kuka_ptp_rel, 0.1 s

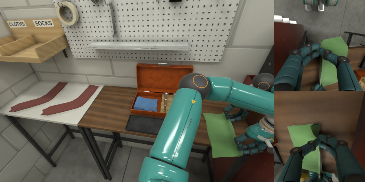R joints 123 66 -81 100 -76 75 -26, 551 -111 28, 7 21 -97, -5 -97 -22, 0, tips 0 -5 143, 12 6 145, -12 6 145. L joints 146 19 -93 89 115 -86 1, 384 -108 24, 0 21 -98, 7 98 21, 0, tips 0 6 143, 12 -7 145, -12 -6 145. Torso joints 318. Base. Camera 8 232 596, 78 17 -61, 16 -98 -7

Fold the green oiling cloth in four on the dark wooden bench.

R: PTP_REL {A1 0.38, A2 0.47, A3 -0.71, A4 0.12, A5 0.38, A6 -0.39, A7 -0.43}
R: GRIP(6.4)
R: SET_thumb({thumb_x 0.0, thumb_y -11.1, thumb_z 3.0})
R: SET_index({index_x 0.0, index_y 9.5, index_z 2.0})
R: SET_middle({middle_x 0.0, middle_y 8.6, middle_z 2.0})
L: PTP_REL {A1 0.00, A2 -0.52, A3 0.05, A4 -0.72, A5 0.06, A6 -0.15, A7 -0.17}
L: GRIP(7.4)
L: SET_thumb({thumb_x 0.0, thumb_y 10.1, thumb_z 3.0})
L: SET_index({index_x 0.0, index_y -8.5, index_z 2.0})
L: SET_middle({middle_x 0.0, middle_y -9.0, middle_z 2.0})
